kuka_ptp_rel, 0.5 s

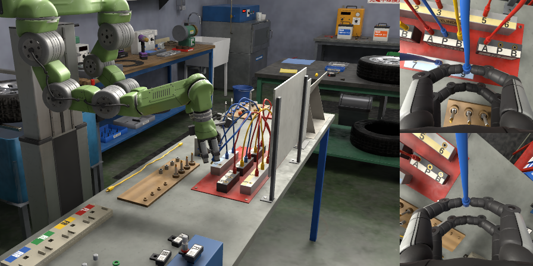R joints -15 20 54 35 46 -123 112, 628 -39 164, 14 10 -99, 59 -81 0, 9, tips 18 -12 131, 18 13 131, -18 5 129, -18 -5 129. L joints -3 -39 82 59 19 -87 128, 538 201 95, 47 8 -88, 16 -99 0, 9, tips 18 13 131, 18 -12 131, -18 -5 129, -18 5 129. Torso joints 800. Base. Camera 1179 -1204 720, -43 84 -34, 89 45 1

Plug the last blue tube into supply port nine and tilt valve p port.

R: PTP_REL {A1 -1.05, A2 -0.69, A3 0.24, A4 0.17, A5 -0.69, A6 0.57, A7 1.05}
R: GRIP(0.0)
L: PTP_REL {A1 1.36, A2 8.55, A3 -3.27, A4 -8.01, A5 1.62, A6 -0.34, A7 -1.62}
L: GRIP(0.2)
L: SET_thumb({thumb_x 0.5, thumb_y -8.2, thumb_z -6.1})
L: SET_index({index_x 0.0, index_y 9.8, index_z -9.9})
L: SET_middle({middle_x 0.0, middle_y 10.0, middle_z -9.2})
L: SET_ring({ring_x 0.0, ring_y -10.1, ring_z -10.1})
